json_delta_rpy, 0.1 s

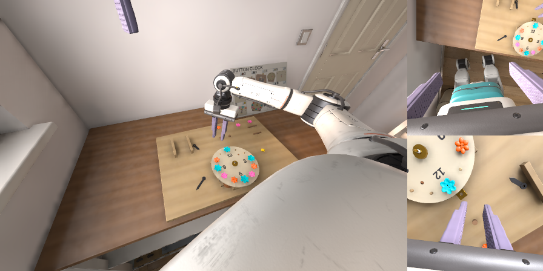R 460 -380 94, -1 1 -100, 90 43 0, 31. L 340 -30 531, 0 0 -100, 0 -100 0, 128. Base. Camera 135 -49 542, 57 -43 -70, -60 -80 0

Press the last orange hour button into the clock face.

{"right": {"position": {"x": 16.6, "y": -15.3, "z": -1.8}, "rotation": {"roll": 0.2, "pitch": 0.1, "yaw": -3.1}, "grip": 0.27}}
